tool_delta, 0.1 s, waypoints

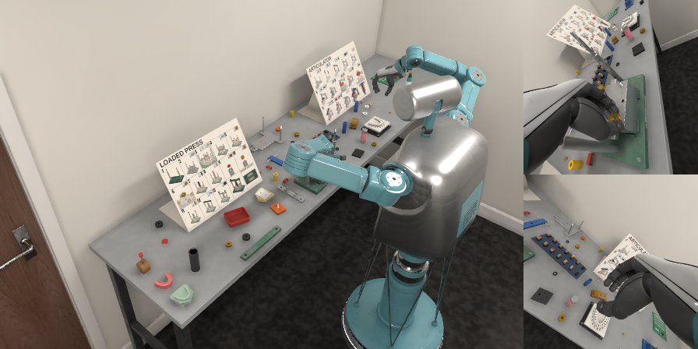R 526 1091 1859, 0 100 0, -75 0 66, 29, tips 15 25 124, 23 69 125, 7 69 125. L 251 1300 1578, 0 100 -1, -8 -1 -100, 15, tips 18 -33 124, 24 -63 125, 6 -63 125. Base. Camera 1388, 0 64 76, 100 0 0

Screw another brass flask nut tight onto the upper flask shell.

R501500500500500501499t499501500i501499500m500500500 L499499500501501516485t497490497i499505499m500504499 B500501500
